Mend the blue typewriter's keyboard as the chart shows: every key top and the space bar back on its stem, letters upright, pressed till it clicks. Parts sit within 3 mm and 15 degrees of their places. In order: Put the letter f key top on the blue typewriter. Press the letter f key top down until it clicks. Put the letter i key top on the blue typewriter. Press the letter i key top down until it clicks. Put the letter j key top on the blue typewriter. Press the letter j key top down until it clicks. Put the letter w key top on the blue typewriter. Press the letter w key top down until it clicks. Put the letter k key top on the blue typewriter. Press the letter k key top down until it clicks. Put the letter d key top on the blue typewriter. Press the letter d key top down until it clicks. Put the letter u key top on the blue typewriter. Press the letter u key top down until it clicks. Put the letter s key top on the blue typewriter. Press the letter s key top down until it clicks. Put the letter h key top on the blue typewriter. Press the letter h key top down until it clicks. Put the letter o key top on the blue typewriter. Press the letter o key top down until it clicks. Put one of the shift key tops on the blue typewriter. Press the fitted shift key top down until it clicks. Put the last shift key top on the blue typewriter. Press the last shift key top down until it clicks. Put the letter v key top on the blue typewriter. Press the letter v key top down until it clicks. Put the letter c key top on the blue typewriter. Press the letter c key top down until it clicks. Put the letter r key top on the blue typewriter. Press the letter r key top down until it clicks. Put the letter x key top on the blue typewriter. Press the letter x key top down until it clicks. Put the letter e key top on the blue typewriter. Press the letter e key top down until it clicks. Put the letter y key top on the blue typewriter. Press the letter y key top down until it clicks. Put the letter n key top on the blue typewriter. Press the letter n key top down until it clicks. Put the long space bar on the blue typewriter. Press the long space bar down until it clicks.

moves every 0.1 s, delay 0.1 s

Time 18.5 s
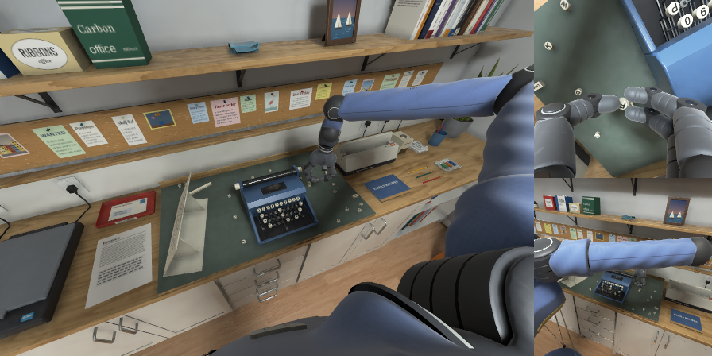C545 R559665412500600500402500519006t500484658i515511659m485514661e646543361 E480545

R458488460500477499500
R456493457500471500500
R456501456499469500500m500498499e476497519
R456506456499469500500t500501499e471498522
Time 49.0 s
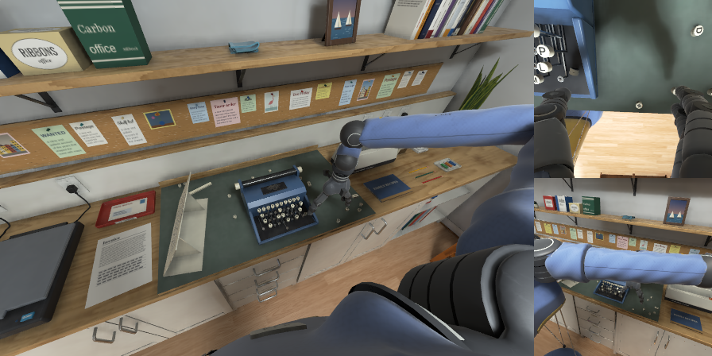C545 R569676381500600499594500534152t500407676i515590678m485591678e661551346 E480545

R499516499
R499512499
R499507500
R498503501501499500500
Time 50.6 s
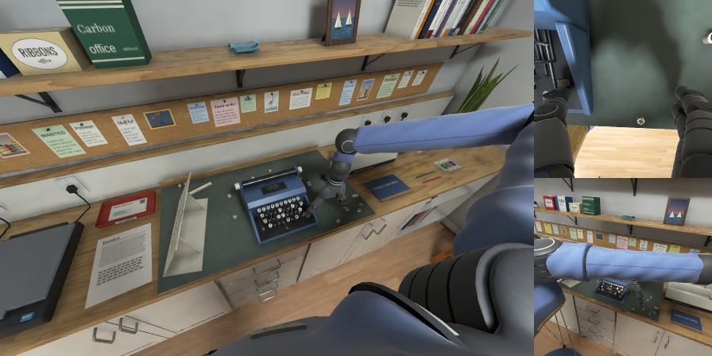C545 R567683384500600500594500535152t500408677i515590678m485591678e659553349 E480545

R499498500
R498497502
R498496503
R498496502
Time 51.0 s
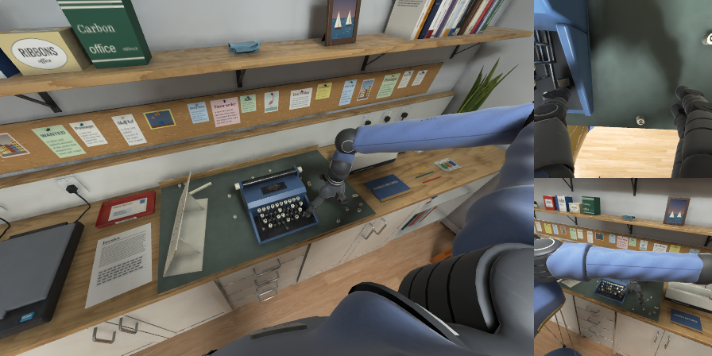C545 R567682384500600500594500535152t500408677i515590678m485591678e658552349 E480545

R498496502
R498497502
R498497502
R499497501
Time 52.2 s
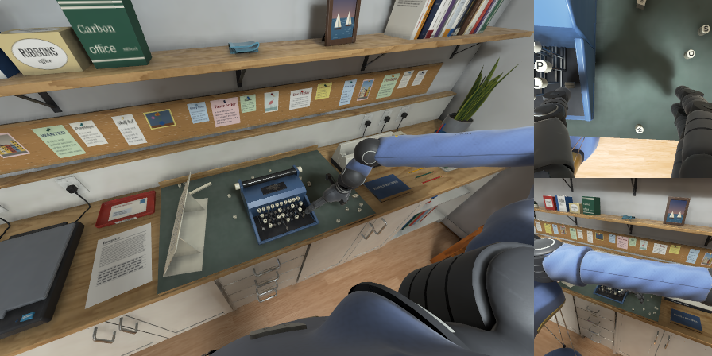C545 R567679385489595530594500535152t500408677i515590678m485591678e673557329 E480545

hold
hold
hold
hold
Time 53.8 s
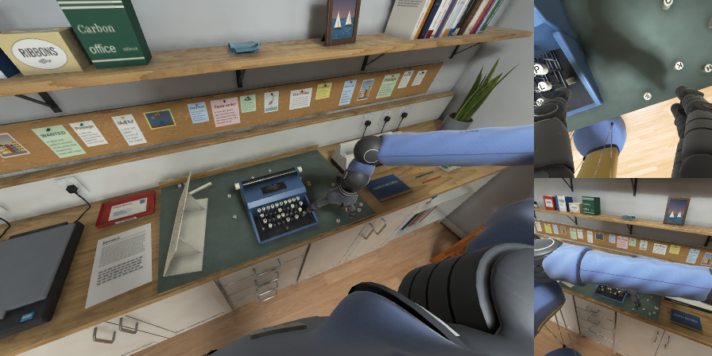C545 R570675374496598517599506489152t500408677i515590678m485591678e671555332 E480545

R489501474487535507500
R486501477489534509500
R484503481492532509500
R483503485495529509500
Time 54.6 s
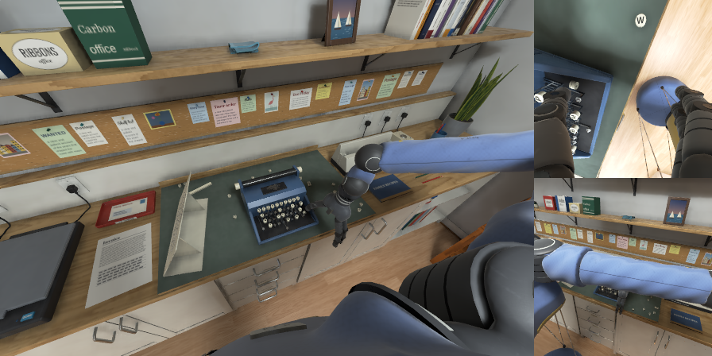C545 R557679360481598506552515416152t500408677i515590678m485591678e672557331 E480545

R493504503500504501500
R494504504500502500500
hold
hold
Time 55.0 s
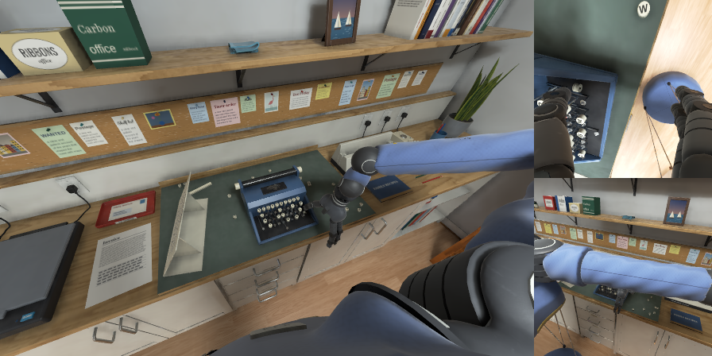C545 R555681362481598506548515414152t500408677i515590678m485591678e670557334 E480545

R500499499
hold
hold
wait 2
R498498500
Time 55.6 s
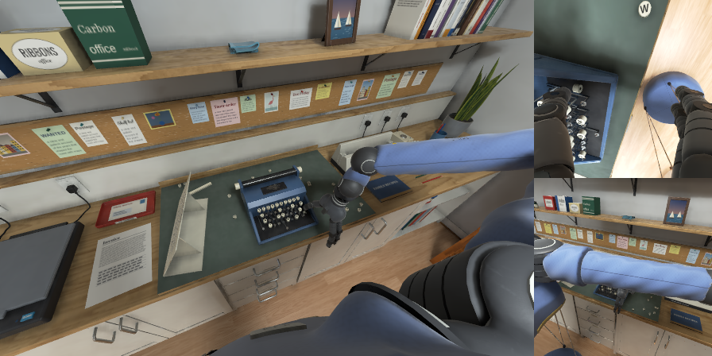C545 R555681362480598506548515414152t500408677i515590678m485591678e670557334 E480545

hold
hold
R500499499
hold
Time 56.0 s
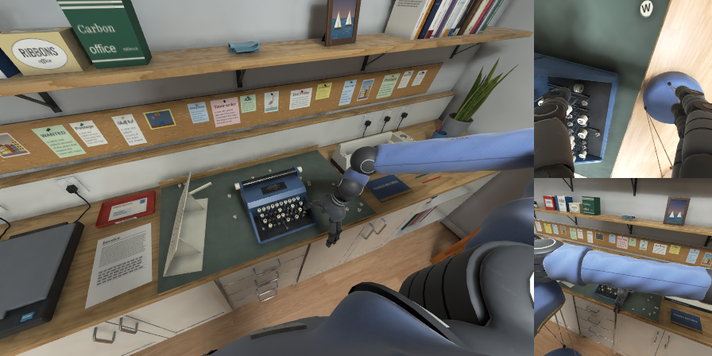C545 R555681362480598506548515414152t500408677i515590678m485591678e670557334 E480545

R499500499
R497503500
R496504502
R496504503e498499504
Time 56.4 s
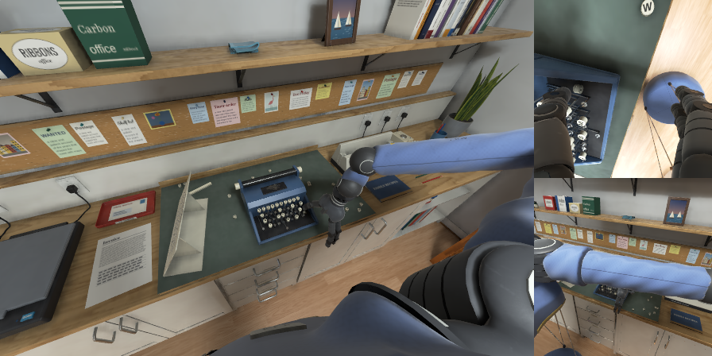C545 R554682363481598506548515414152t500408677i515590678m485591678e669558336 E480545

R497504502e499498503
R497504500
R499503499
R499502499
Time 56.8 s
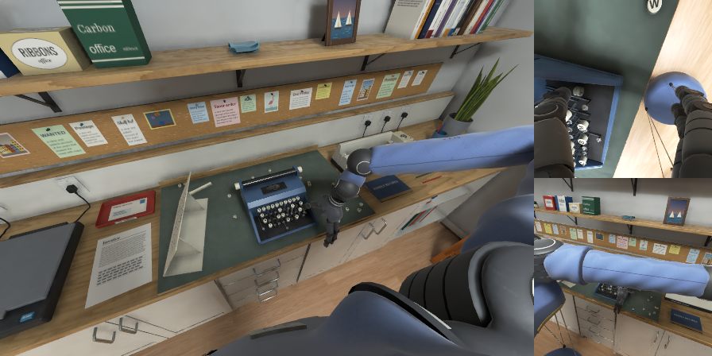C545 R554684364481598506548515414152t500408677i515590678m485591678e667557338 E480545

R500501498
R500500496
R501499495
R502499494t500501500
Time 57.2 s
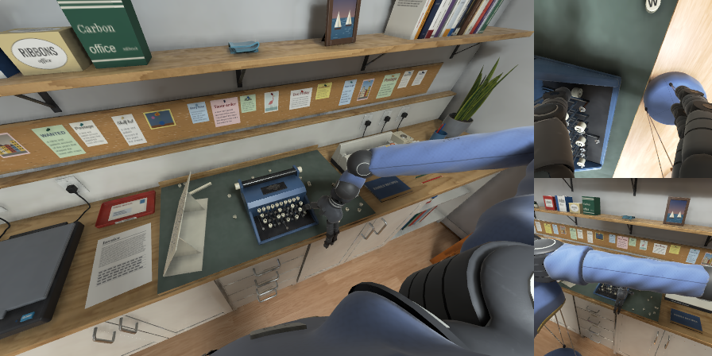C545 R554685363480598506548515414152t500407676i515590678m485591678e668557337 E480545

R502498494
R502498493
R502499493
R502499493
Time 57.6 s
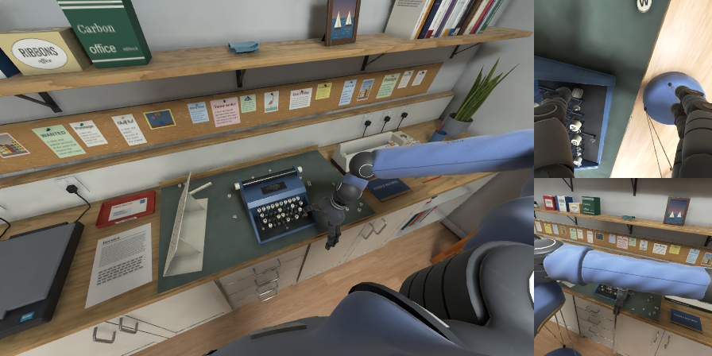C545 R555685361480598506548515414152t500408676i515590678m485591678e669558335 E480545

R501499494
R501498495
R501499496
hold
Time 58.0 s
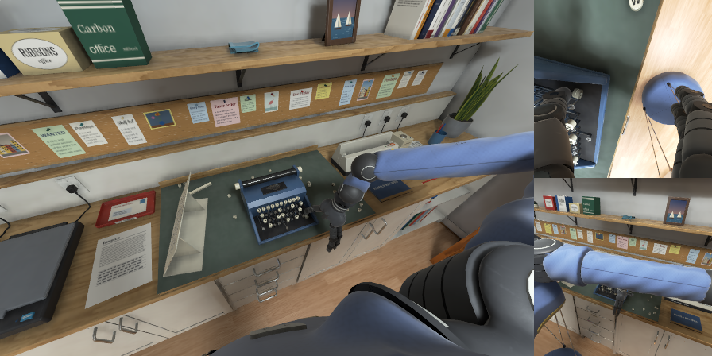C545 R556685359480598506548515414152t500408676i515590678m485591678e670558334 E480545

hold
R499498499
hold
hold
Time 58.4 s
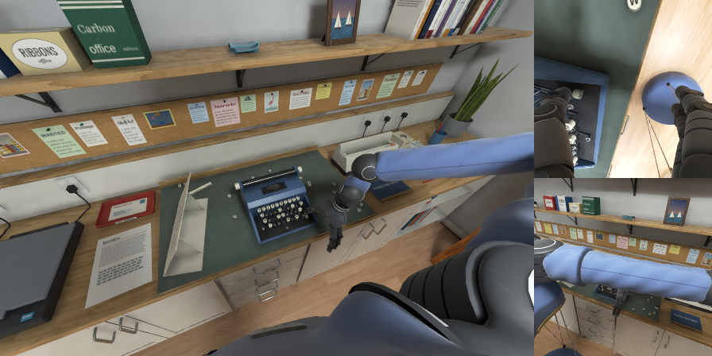C545 R556685359480598506548515414152t500408676i515590678m485591678e670558334 E480545

hold
hold
R500499497
R500498496
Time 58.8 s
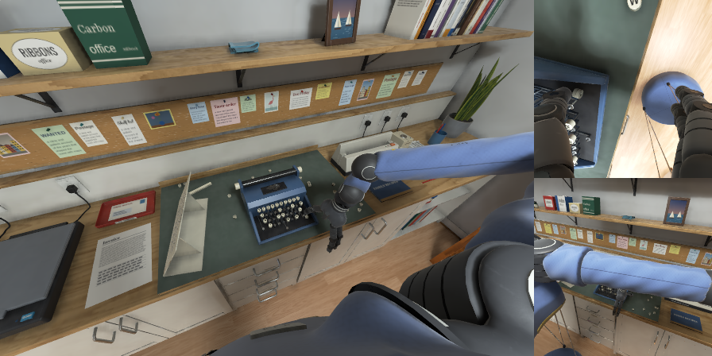C545 R556685359480598506548515414152t500408676i515590678m485591678e670558334 E480545

R501498494
R501498493
R502499493
R502499493
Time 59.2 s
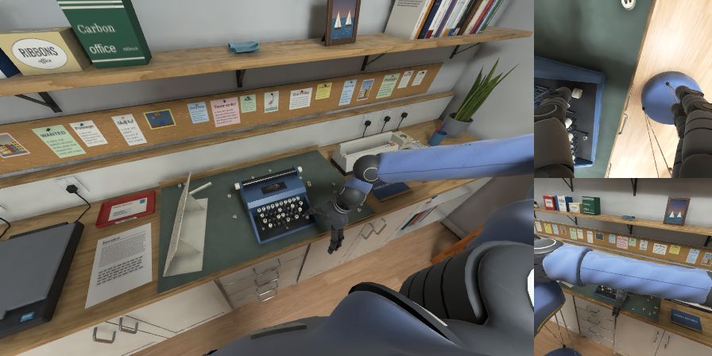C545 R557685357480598506548515414152t500408676i515590678m485591678e671558332 E480545

R501499492
R501499492
R501499493
R501499493
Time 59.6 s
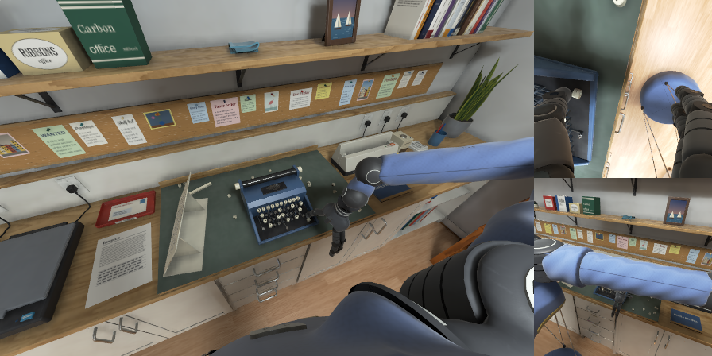C545 R558685354480598506548515414152t500408676i515590678m485591678e672559330 E480545

R500499494
R500498495
R500498496
hold
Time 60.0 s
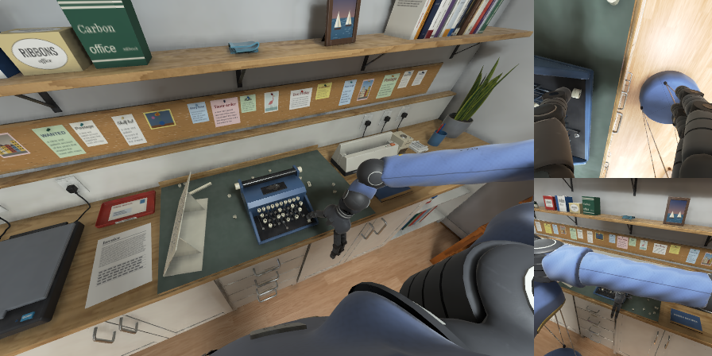C545 R558685352480598507548515414152t500408676i515590678m485591678e673559329 E480545

R499499497
R499499498
hold
hold
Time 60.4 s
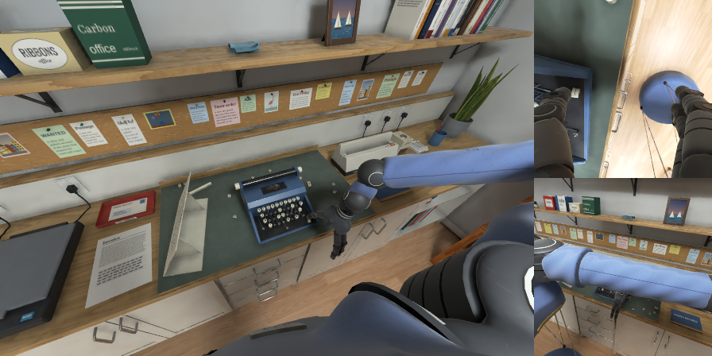C545 R558685352480598507548515414152t500408676i515590678m485591678e673559329 E480545

Rt500500501
R499499499
R499499500t500501501
R499500501
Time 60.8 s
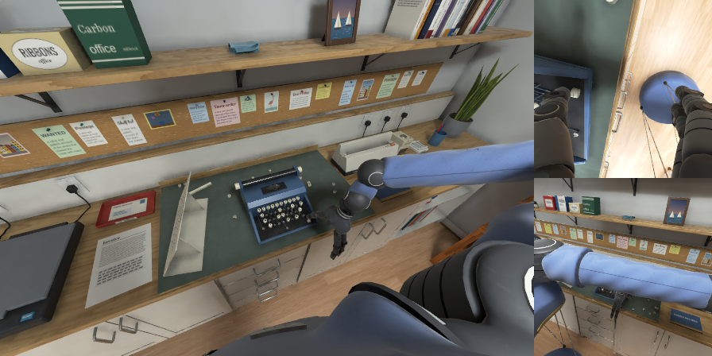C545 R558685352480598507548515414152t500407677i515590678m485591678e673559329 E480545

R499500501
R499499501
R499498501t500502500
R499497501
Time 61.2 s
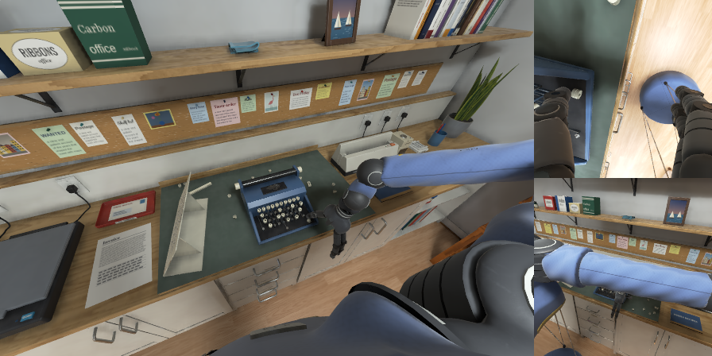C545 R558685353480598507548515414152t500407677i515590678m485591678e673559329 E480545

R499495500
R499491499500502498500
R497488496500506496500t500499500
R495486494499509493500
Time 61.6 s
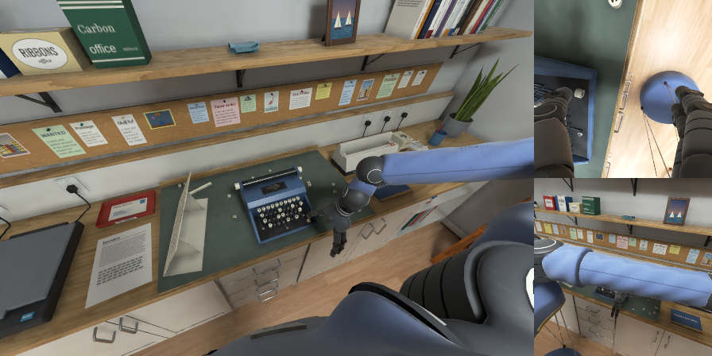C545 R558683353482598507546515413152t500409677i515590678m485591678e672559330 E480545

R493486494499510492500
R491487495499511491500e474497536
R491490495499512491500e471498539
R493494495499510493500e475497532
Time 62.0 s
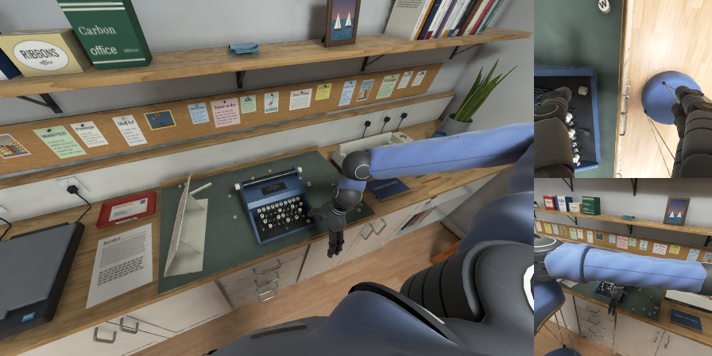C545 R556679351493599508534509406152t500408677i515590678m485591678e664559342 E480545

R496498497
hold
hold
hold
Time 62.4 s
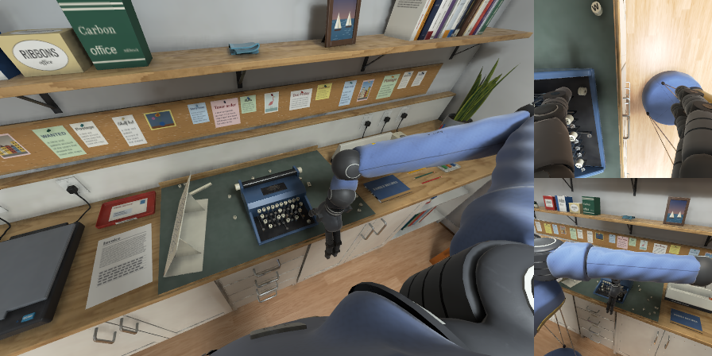C545 R555678350498600507528508404152t500408677i515590678m485591678e657557351 E480545

hold
hold
R498499499
R498499498
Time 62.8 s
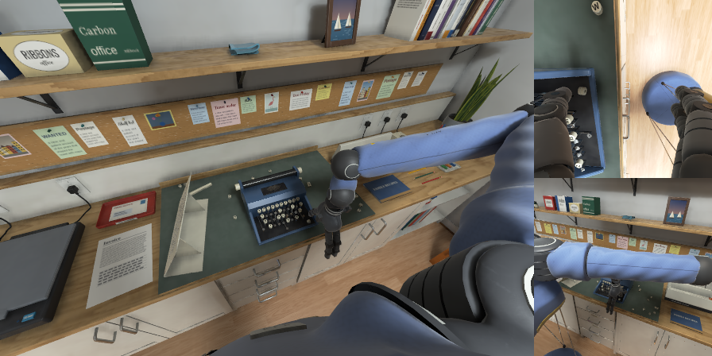C545 R555678351498600507528507404152t500408677i515590678m485591678e657557351 E480545

hold
hold
hold
R499494500t500508500i500491500m500491500
R499490501t500512500i500488500m500487500
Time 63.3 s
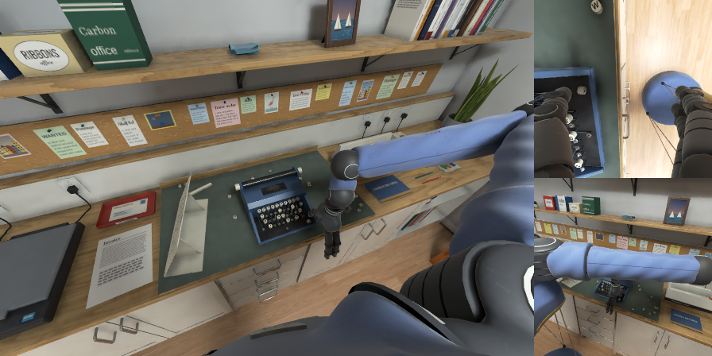C545 R554677350498600507528507404152t500410677i515588678m485589678e656557351 E480545

R499489503500501500500i500488500m500488500
R498490504t500509499i500489499m500489499
R498492506t500507500i500489500m500488500
R497494507501500500500t500507500i500488500m500488500
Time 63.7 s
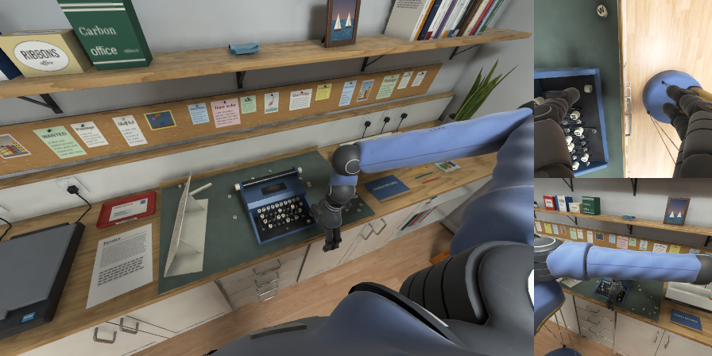C545 R554674352498600507527507404130t500422677i515574678m485574678e657556351 E480545

R496497510t500506500i500488500m500488500
R496498511t500507500i500488500m500488500
R496498512t500507500i500488500m500488500
R495498513501501500500t500508499i500488500m500488500
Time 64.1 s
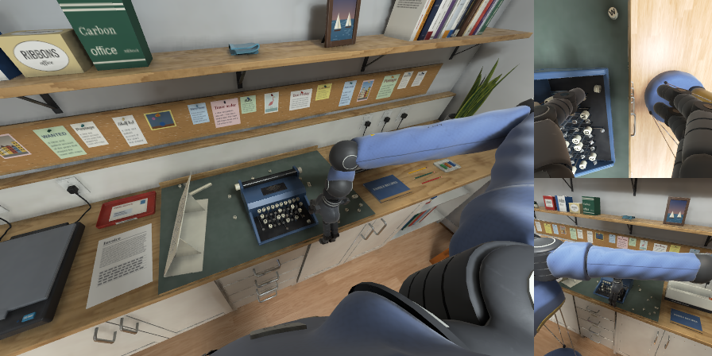C545 R553673358498600508528508404104t500431677i515558678m485558678e656555352 E480545

R495499513t500509500i500488500m500488499
R495500513t500510500i500488494m500488494
R496502513t500510500i500488489m500488488
R496503512501500501500t500510500i500487483m500487484e501498500
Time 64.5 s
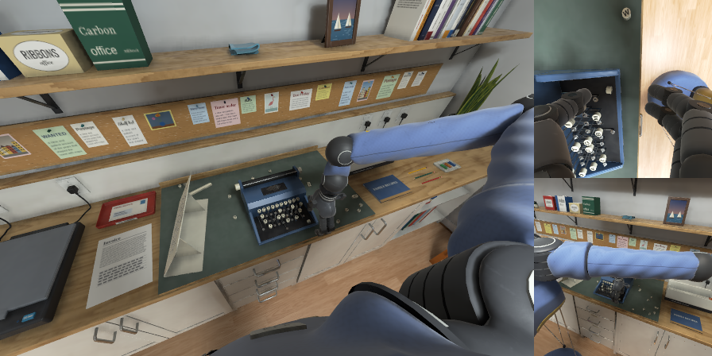C545 R551674364498600508527508404078t500442677i515542673m485542673e654555354 E480545

R496504510t500509500i500489487m500489488e501498500
R496505508501501500500t500511493i500489492m500489493e500502500
R497506505t500512488i500490497m500490497
R498507504t500512484i500487499m500488499
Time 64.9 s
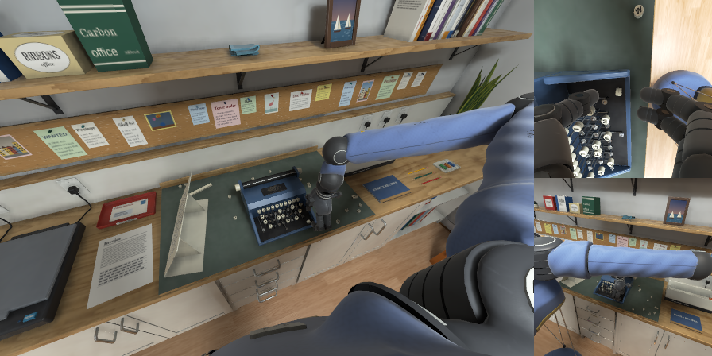C545 R550678367498600509526509404054t500454674i515531660m485530661e652557356 E480545

R498507502501500500500t500513487m500493500
R499504501t500510492i500495500m500495500
R499501500t500508497i500497500m500496500
Rt500505500
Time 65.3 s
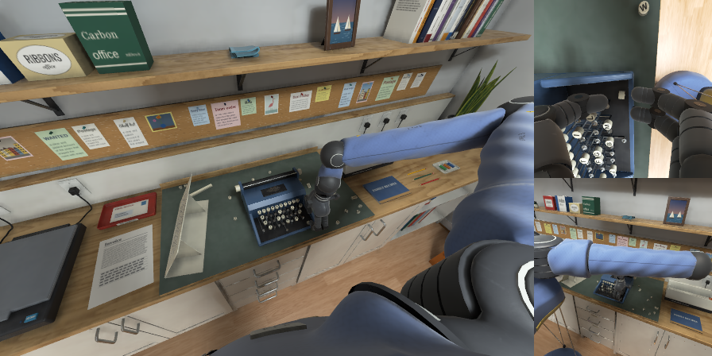C545 R549681369498600510526510404029t500470658i515520660m485521660e651559357 E480545

Rt500505500
Rt500507500
Rt500506500
Rt500505500
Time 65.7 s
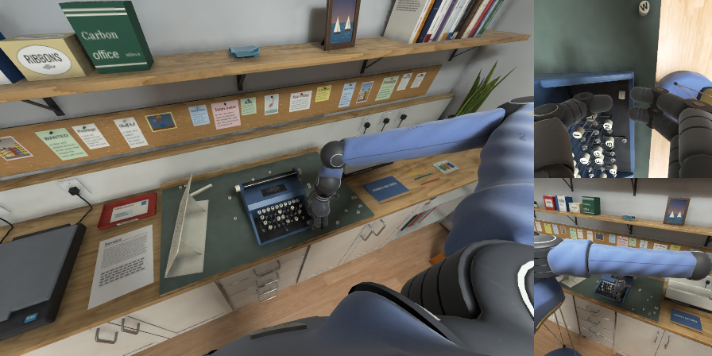C545 R549681369498599510526510404020t500476658i515519660m485519660e651559357 E480545

Rt500501500i500499500m500499500
R500498499t500502499i500497499m500498499
Rt500501500i500499500m500499500
Rt500503499i500499500m500498499
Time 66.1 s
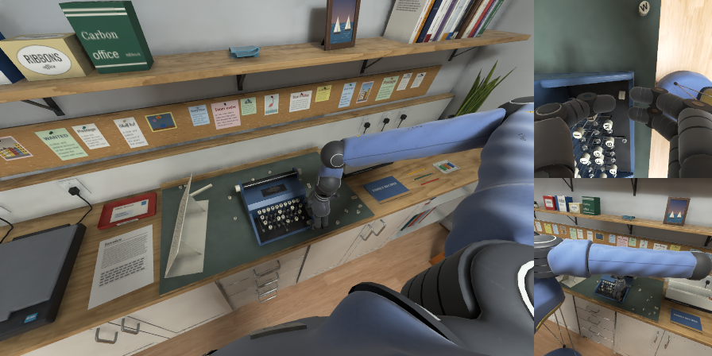C545 R549681369498599510526510404017t500479658i515517659m485518660e651558357 E480545

Rt500501501i500501501m500501501
hold
R499502499
R499508499i500501500m500501500
R499512499
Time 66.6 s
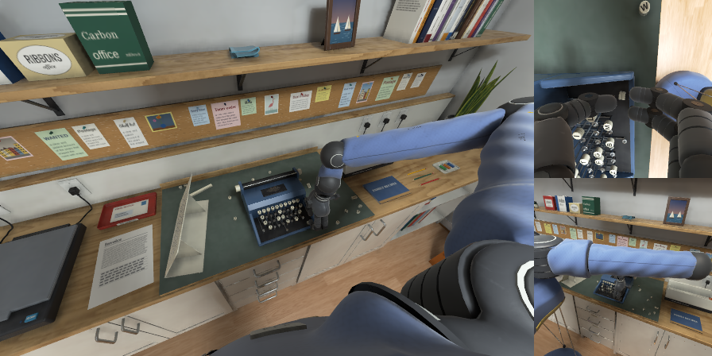C545 R549683369498600510526510404016t500480659i515518660m485518660e651559357 E480545

R499514500
R498512500
R499510499
R499506499
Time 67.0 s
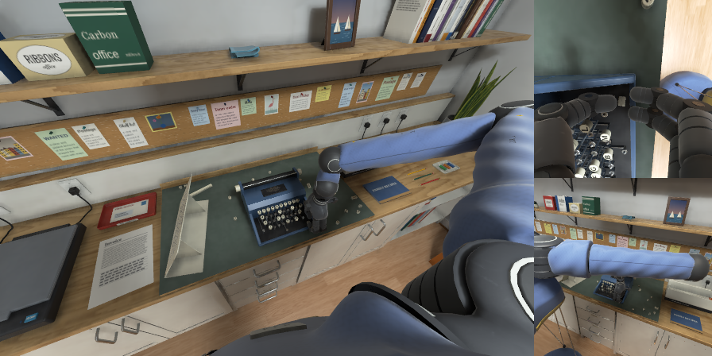C545 R549689369498600510526510404016t500480659i515519660m485518660e650562358 E480545

R500503499
hold
R499499499
hold
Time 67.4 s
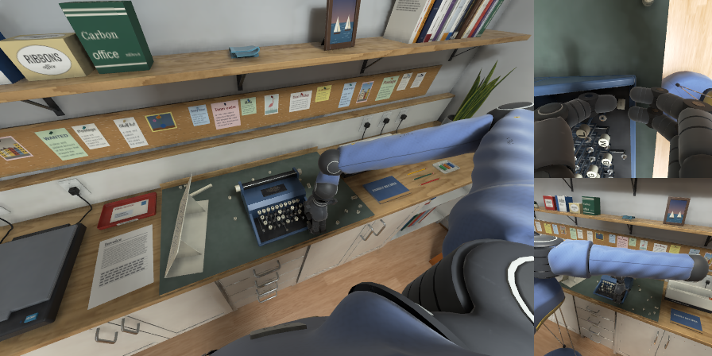C545 R549690369498600510526510404016t500480659i515519660m485518660e650562358 E480545

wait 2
Rt500506500i500495500m500495500
hold
Ri500495500m500495500
Rt500504500i500495500m500495500
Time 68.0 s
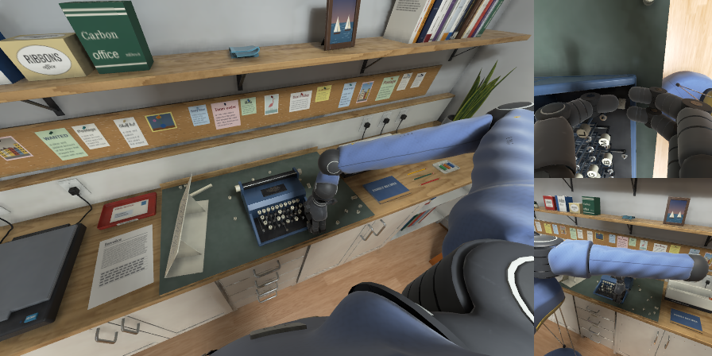C545 R549690369498599510526510404008t500485659i515515660m485515660e650562358 E480545

Rt500503500i500495500m500495500
Rt500504500i500495500m500495500
Rt500499499i500495500m500500499
Rt500501498i500500499m500498498
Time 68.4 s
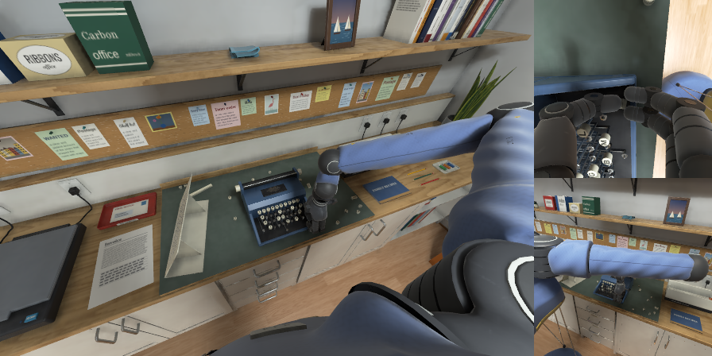C545 R549690370498599510526510404002t500486660i515510660m485512661e650562358 E480545

Rt500503497i500500499m500497498
hold
R500497499
R500494499i500499500m500496499
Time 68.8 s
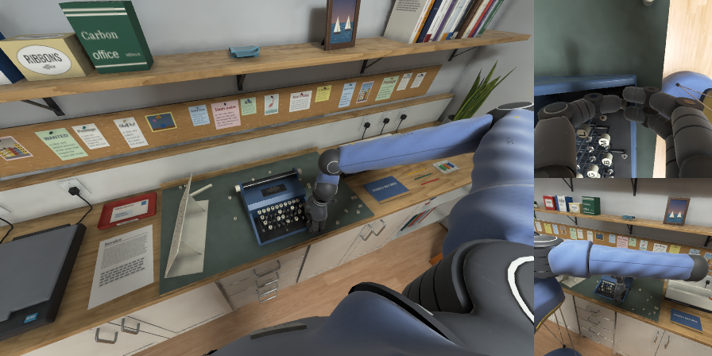C545 R549690369498600510526510404002t500486659i515509659m485512660e650562358 E480545

R500489498m500496498
R499484498
R499481498
R499481497
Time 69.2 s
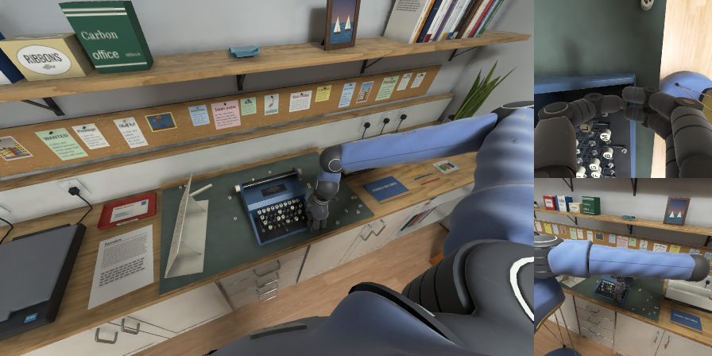C545 R549685369497599510526510404001t500486659i515508659m485512661e651560357 E480545

R500486497500500500500
R500493498
R500497499
Re502498498
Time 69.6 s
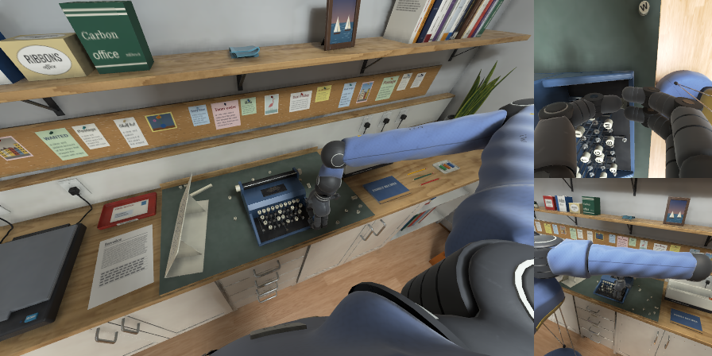C545 R549681369497599510526510404001t500486659i515508659m485512661e652559356 E480545

hold
hold
hold
R509498504
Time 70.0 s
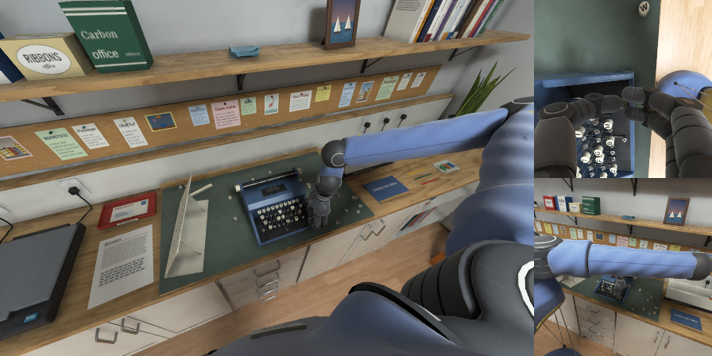C545 R549680369497599510526510404001t500486659i515508659m485512661e652558356 E480545

R520498510
R529499515499500500500
R531501518498500500500
R528504523498500499500e516498482
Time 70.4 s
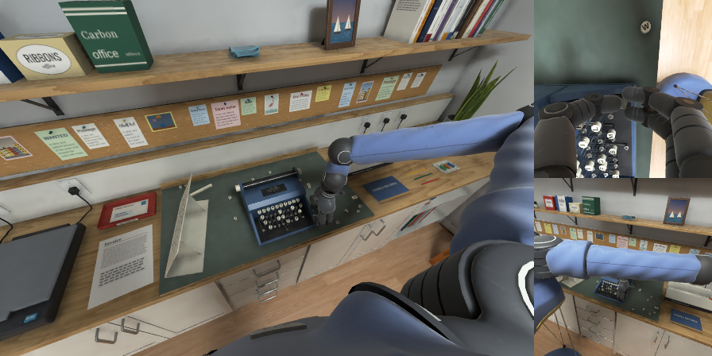C545 R557680373497600509526509404001t500486659i515508659m485512661e658558349 E480545

R524507527498500499500e508497490
R521508529498500499500
R520510527498500499500
R518514523499500499500
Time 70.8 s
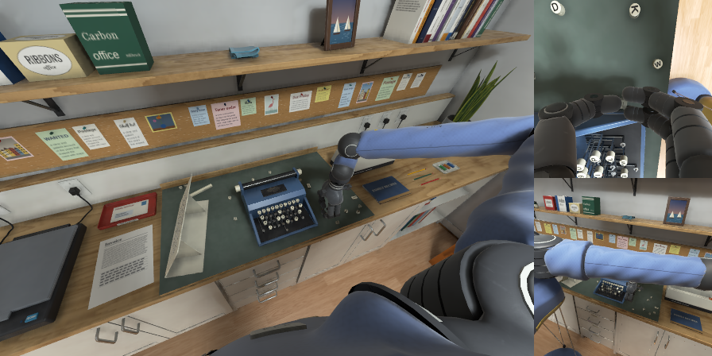C545 R567684384498600505526505404001t500486659i515508659m485512661e662558345 E480545

R515519519
R509519511500500500500
R504515504
R500507500
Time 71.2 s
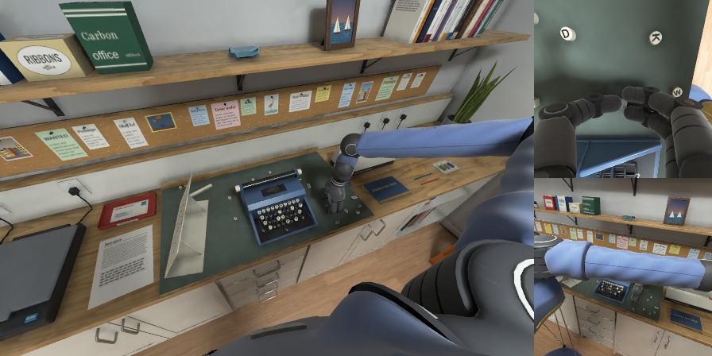C545 R574693392499600503526503403001t500486659i515508659m485512661e661560345 E480545

Rt500503499m500495497
R499498499
hold
hold
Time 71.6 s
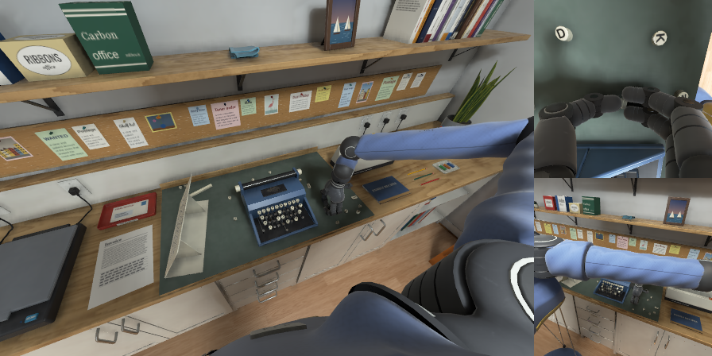C545 R574694393499600503526504403001t500486659i515508659m485512660e661561346 E480545

hold
Rt500501499m500498499
Rt500499500m500499500
Rt500498500i500502500m500502500
Rt500497500i500503500m500503500
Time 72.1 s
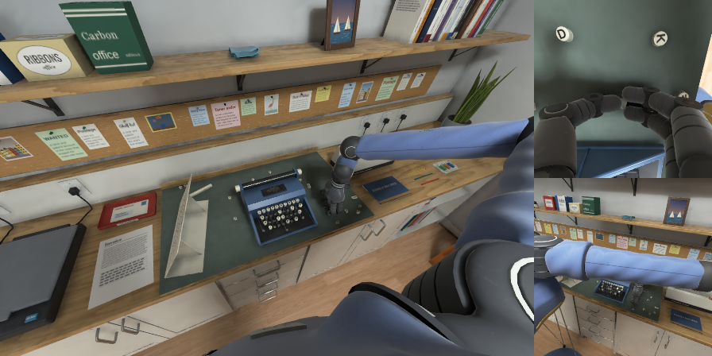C545 R574694393499600503526504403002t500486659i515508659m485512660e661561345 E480545

Rt500496500i500505500m500505500
Rt500491500i500512501m500510500
Rt500484500i500520501m500517500
Rm500514500
